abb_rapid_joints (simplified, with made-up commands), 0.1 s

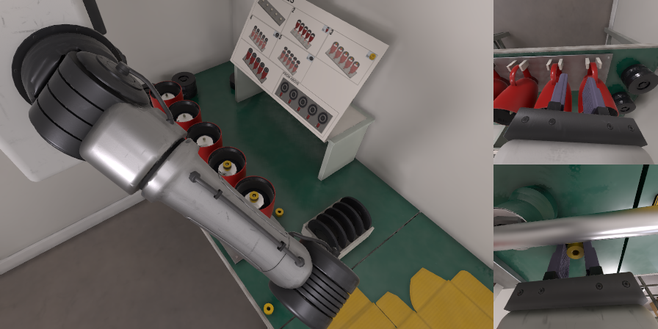R joints 37 51 -106 77 53 -30 53, 295 -406 775, 0 0 -100, -1 -100 0, 26. L joints 48 76 -115 136 27 -59 68, 170 330 1000, 0 0 -100, 23 97 0, 28. Torso joints 593. Base. Camera 22 -568 1691, 37 51 -78, 81 -59 0
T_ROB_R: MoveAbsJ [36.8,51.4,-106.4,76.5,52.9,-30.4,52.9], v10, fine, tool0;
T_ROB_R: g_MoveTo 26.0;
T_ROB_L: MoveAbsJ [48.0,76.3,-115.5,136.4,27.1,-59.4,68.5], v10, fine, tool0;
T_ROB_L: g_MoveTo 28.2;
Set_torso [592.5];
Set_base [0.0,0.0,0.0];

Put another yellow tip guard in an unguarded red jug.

T_ROB_R: MoveAbsJ [37.3,52.3,-106.1,78.3,52.2,-31.4,53.5], v80, fine, tool0;
T_ROB_R: g_MoveTo 0.0;
T_ROB_L: MoveAbsJ [48.0,76.2,-115.5,136.4,27.1,-59.4,68.5], v10, fine, tool0;
